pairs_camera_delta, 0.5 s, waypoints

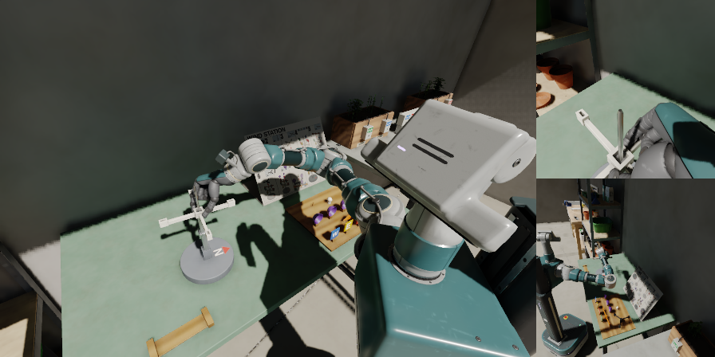R -193 89 707, -33 94 7, -83 -33 46, 16, tips 15 25 124, 15 66 126, 6 45 64, -10 42 57, -22 42 52. Base. Camera 683, 2 -83 -56

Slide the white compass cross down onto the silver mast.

position x=-1 y=+35 z=+24 rotation rx=-0.3 ry=-0.7 rz=+0.1 grip=-15 thumb thumb_x=+1 thumb_y=+9 thumb_z=-2 index index_x=+1 index_y=-9 index_z=-2 middle middle_x=+0 middle_y=+0 middle_z=+0 ring ring_x=+1 ring_y=+0 ring_z=+0 little little_x=+0 little_y=+0 little_z=+0 | base forward=+0 left=+0 turn_left=+0.0
